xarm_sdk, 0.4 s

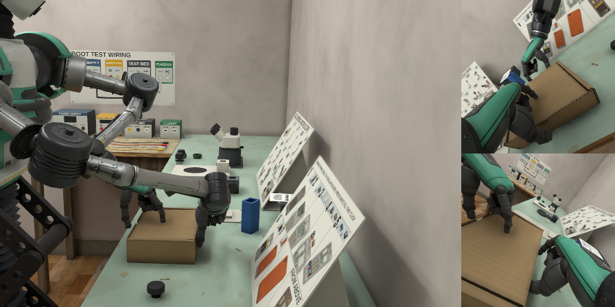R 511 -34 826, -14 25 -96, 2 97 25, 39, tips 15 10 124, 15 84 125, 7 44 74, -10 40 66, -22 39 59. L 365 -2 842, 20 -1 -98, -98 2 -20, 51, tips 15 -1 124, 15 -92 125, 6 -44 74, -10 -41 65, -22 -40 59. Base. Camera 578 -1172 1285, 0 98 -22, 100 0 2
right.set_servo_cartesian([511.0, -33.8, 826.0, 165.1, -8.2, -178.9])
right.set_gripper_position(346)
right.move_thumb(15.0, 9.8, 124.0)
right.move_index(15.3, 83.9, 125.0)
right.move_middle(6.6, 43.9, 73.7)
right.move_ring(-9.7, 40.3, 65.8)
right.move_little(-21.6, 38.7, 59.2)
left.set_servo_cartesian([364.6, -1.8, 842.2, -168.7, -0.1, -91.4])
left.set_gripper_position(456)
left.move_thumb(14.7, -1.4, 124.5)
left.move_index(14.9, -92.0, 125.1)
left.move_middle(6.5, -43.8, 73.8)
left.move_ring(-9.5, -40.7, 65.4)
left.move_little(-21.5, -39.6, 59.0)
base.move(0.0, 0.0, 0.0)

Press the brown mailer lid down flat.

right.set_servo_cartesian([511.7, -33.8, 825.7, 165.2, -8.2, -178.9])
right.set_gripper_position(353)
right.move_thumb(15.0, 8.8, 124.0)
right.move_index(15.3, 84.2, 125.0)
right.move_middle(6.6, 43.9, 73.8)
right.move_ring(-9.8, 40.4, 66.0)
right.move_little(-21.4, 38.7, 59.2)
left.set_servo_cartesian([365.9, -1.9, 841.9, -169.8, 0.1, -91.5])
left.set_gripper_position(449)
left.move_thumb(14.7, -1.2, 124.5)
left.move_index(16.2, -90.1, 125.7)
left.move_middle(6.5, -43.8, 73.9)
left.move_ring(-9.5, -40.7, 65.5)
left.move_little(-21.4, -39.6, 59.0)
base.move(0.1, 0.0, 0.0)
